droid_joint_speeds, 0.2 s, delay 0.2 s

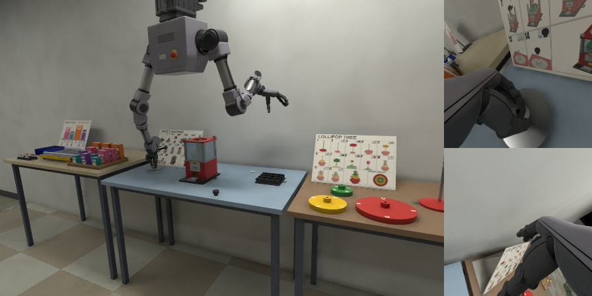R joints 5 12 122 146 92 -150, 480 -353 434, 5 -39 -92, 70 -64 30, 96, tips 15 -12 123, 26 105 124, 5 106 125, -16 106 122, -40 102 103. L joints -23 15 47 -59 -26 131, 148 482 26, 0 0 -100, -36 -93 0, 25, tips 15 -25 124, 22 -64 125, 5 -66 125, -11 -40 63, -27 -38 57. Torso joints 775. Base. Camera -1077 -1075 524, 78 59 -20, 59 -80 -4

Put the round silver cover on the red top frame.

[0.00, 0.00, 0.00, 0.00, 0.00, 0.00, 0.00, 0.000, 0.000, 0.000, 0.000, 0.000, 0.000, 0.000, 0.000, 0.000, 0.000, 0.000, 0.000, 0.000, 0.000, 0.000, -0.59, -0.09, 1.49, 0.88, -1.07, -0.60, 0.90, -0.001, 0.008, 0.004, 0.000, -0.002, 0.006, 0.000, 0.000, 0.000, 0.000, -0.003, -0.014, 0.000, 0.000, -0.005, 0.000, 0.000, 0.000, 0.00]
